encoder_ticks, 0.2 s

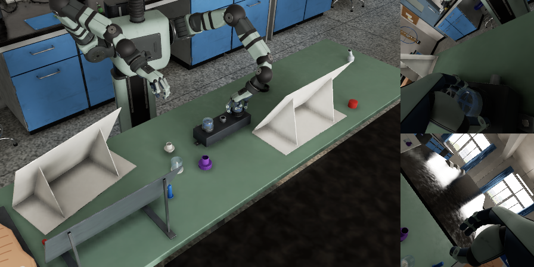R joints 160 25 30 112 18 0 -25, 555 -112 308, 31 12 -94, 88 35 33, 29, tips 12 18 104, 20 60 105, 5 60 105, -8 34 56. L joints 123 24 -7 78 -45 -62 -98, 482 266 72, 1 -1 -100, 38 92 -1, 50, tips 16 -9 105, 20 -71 105, 5 -71 105, -8 -36 47. Torso joints 669. Base. Camera 1681 -562 1097, -69 37 -62, 47 88 0
3874,2328,2385,3323,2249,2043,1759,29,12,18,104,20,60,105,5,60,105,-8,34,56,3449,2317,1966,2935,1532,1342,934,50,16,-9,105,20,-71,105,5,-71,105,-8,-36,47,669,0,0,2048

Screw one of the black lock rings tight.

3873,2327,2386,3323,2249,2043,1759,29,12,18,105,20,60,105,5,60,105,-8,34,56,3448,2319,1967,2932,1532,1339,935,36,15,-18,103,20,-65,105,5,-66,104,-8,-35,48,669,0,0,2048
